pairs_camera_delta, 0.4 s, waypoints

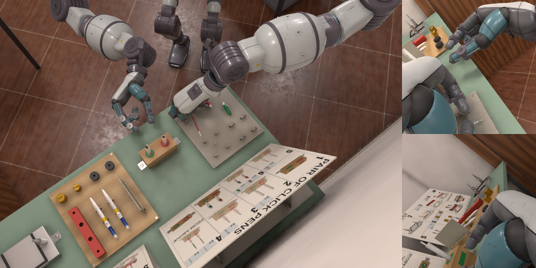R -177 -33 1061, 53 81 -24, -84 50 -19, 17, tips 21 32 154, 23 84 155, 9 54 93. L -35 -69 1111, 0 34 94, 85 -50 18, 2, tips 24 -43 132, 27 -75 134, 9 -55 84. Base. Camera 1838, 0 -34 -94

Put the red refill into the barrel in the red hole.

R: position x=+0 y=+0 z=+0 grip=-1 thumb thumb_x=+0 thumb_y=+0 thumb_z=+0 index index_x=-1 index_y=+0 index_z=+0 middle middle_x=+0 middle_y=+1 middle_z=+0 | L: position x=+32 y=+55 z=-42 rotation rx=+0.0 ry=+1.0 rz=+2.6 grip=+1 thumb thumb_x=+0 thumb_y=+1 thumb_z=+1 index index_x=+0 index_y=+0 index_z=+1 middle middle_x=+0 middle_y=+0 middle_z=+9 | base forward=+0 left=+0 turn_left=+0.0
